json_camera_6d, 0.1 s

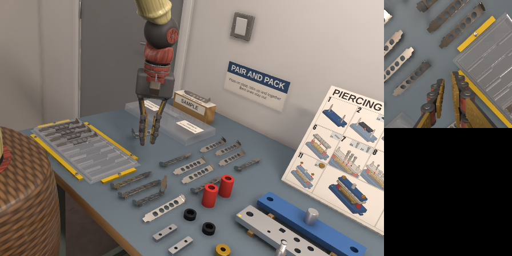R -118 22 883, -17 89 42, -98 -10 -18, 13. Base. Camera 485, 16 -89 -42
{"arm": {"position": [-0.118, 0.022, 0.883], "rotation": [0.116, 0.442, -0.890, -0.979, -0.101, -0.178], "gripper": 0.013}, "base": [0.000, 0.000, 0.000]}

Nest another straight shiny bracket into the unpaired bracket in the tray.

{"arm": {"position": [-0.089, 0.033, 0.872], "rotation": [0.535, 0.433, -0.725, -0.830, 0.107, -0.548], "gripper": 0.013}, "base": [0.000, 0.000, 0.000]}
